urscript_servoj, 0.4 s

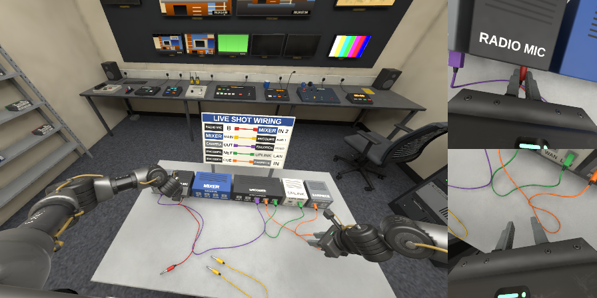R joints 65 70 -110 126 -30 -31 84, 367 -334 130, 29 26 -92, 65 -76 -1, 35. L joints 53 38 -82 89 -53 -41 123, 550 269 62, 36 0 -93, 0 -100 0, 13. Torso joints 917. Base. Camera 134 8 800, 74 7 -67, 9 -100 0
servoj([1.1371, 1.2242, -1.9189, 2.1925, -0.5304, -0.5334, 1.4621]) # right
rq_move(175) # right
servoj([0.9259, 0.6700, -1.4256, 1.5586, -0.9225, -0.7161, 2.1420]) # left
rq_move(226) # left
set_torso([0.917])
set_base([0.000, 0.000, 0.0000])

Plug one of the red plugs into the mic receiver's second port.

servoj([1.1372, 1.2234, -1.9189, 2.1915, -0.5307, -0.5328, 1.4626]) # right
servoj([0.9248, 0.6702, -1.4249, 1.5642, -0.9263, -0.7201, 2.1472]) # left
rq_move(181) # left
set_base([0.000, 0.000, 0.0004])
